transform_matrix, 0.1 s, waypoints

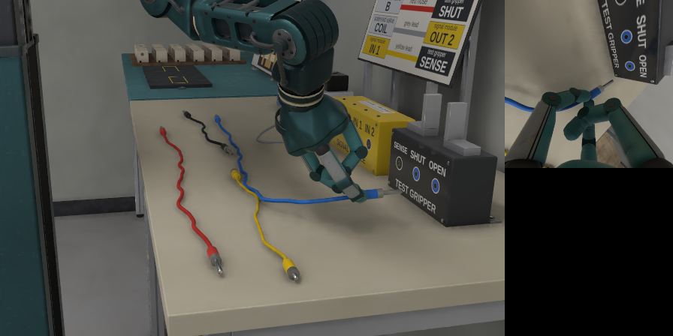R 387 -320 873, 58 -6 -81, 50 -76 41, 11, tips 0 -7 147, -19 -11 99, -12 7 151. Base. Camera 65 -1067 1145, 21 93 -29, 98 -22 1
matrix: 0.644 0.498 0.581 0.387 0.643 -0.764 -0.057 -0.320 0.416 0.410 -0.812 0.873; gripper: 0.011; thumb: 0.000 -0.007 0.147; index: -0.019 -0.011 0.099; middle: -0.012 0.007 0.151
base: 0.000 0.000 0.000

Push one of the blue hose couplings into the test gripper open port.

matrix: 0.651 0.476 0.591 0.398 0.629 -0.774 -0.070 -0.319 0.424 0.418 -0.804 0.875; gripper: 0.000; thumb: 0.000 0.003 0.140; index: -0.018 -0.011 0.099; middle: -0.001 0.002 0.145
